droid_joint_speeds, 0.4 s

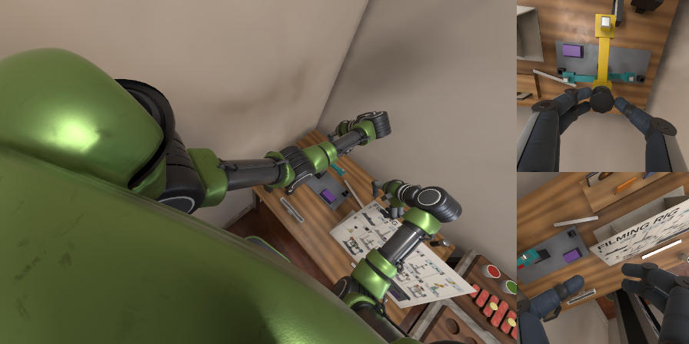R joints 6 5 113 31 -93 126, 524 -220 320, 5 -6 -100, -58 -81 2, 46, tips 0 -32 129, 12 31 131, -12 31 131. L joints -25 44 50 -40 -99 -85, 675 25 300, 0 0 -100, 26 97 0, 31, tips 0 25 145, 12 -23 147, -12 -24 146. Torso joints 825. Base. Camera 85 34 1029, 35 26 -90, 58 -81 0

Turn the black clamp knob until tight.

[0.00, 0.00, 0.00, 0.00, 0.00, 0.00, 0.63, 0.000, 0.000, 0.000, 0.000, 0.000, 0.000, 0.000, 0.000, 0.000, 0.04, -0.38, 0.68, 0.26, 0.80, -1.51, 0.91, 0.000, -0.037, -0.016, 0.000, 0.034, -0.012, 0.000, 0.028, -0.010, 0.000, 0.000, 0.000, 0.000]
